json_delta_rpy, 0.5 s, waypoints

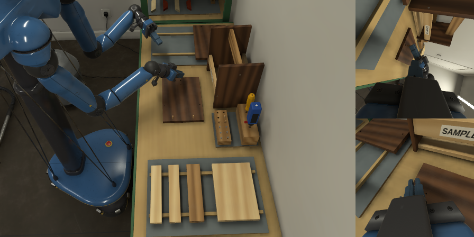R 570 159 62, 62 45 -64, 59 -81 0, 6. L 459 319 144, 58 -74 -34, 21 -27 94, 0. Base. Camera 526 -1026 1278, 1 59 -80, 100 -2 0

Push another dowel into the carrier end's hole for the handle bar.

{"right": {"position": {"x": 0.3, "y": 0.6, "z": -18.4}, "rotation": {"roll": -0.5, "pitch": 0.5, "yaw": 0.0}, "grip": 0.00}, "base": {"forward": -0.1, "left": 0.0, "turn_left": 0.0}}
